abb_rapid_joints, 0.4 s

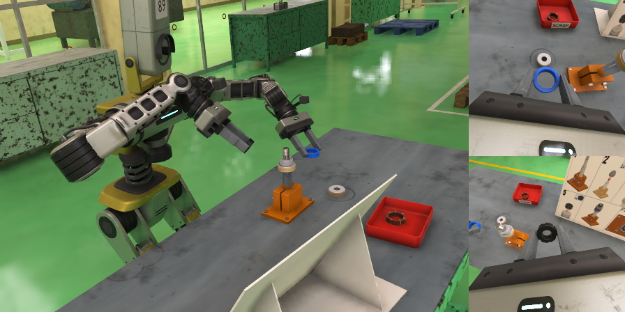R joints 106 48 -76 128 -111 83 -123, 452 -114 265, 74 19 -65, 36 -92 13, 37. L joints 57 71 -55 130 -125 60 41, 471 220 116, 69 -27 -67, -36 -93 0, 49. Torso joints 361. Base. Camera 990 -914 663, -53 74 -40, 83 55 -9
T_ROB_R: MoveAbsJ [106.1,48.0,-76.3,128.2,-111.1,83.3,-122.9], vmax, fine, tool0;
T_ROB_R: g_MoveTo 37.0;
T_ROB_L: MoveAbsJ [56.7,71.2,-55.1,130.4,-125.1,60.0,40.6], vmax, fine, tool0;
T_ROB_L: g_MoveTo 48.5;
Set_torso [361.2];
Set_base [0.0,0.0,0.0];

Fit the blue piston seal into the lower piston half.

T_ROB_R: MoveAbsJ [106.7,47.9,-75.9,127.8,-110.3,83.6,-123.2], vmax, fine, tool0;
T_ROB_R: g_MoveTo 27.3;
T_ROB_L: MoveAbsJ [72.4,58.0,-53.2,126.7,-111.6,72.6,34.9], vmax, fine, tool0;
T_ROB_L: g_MoveTo 38.5;
Set_torso [356.6];
Set_base [-0.1,0.0,0.0];
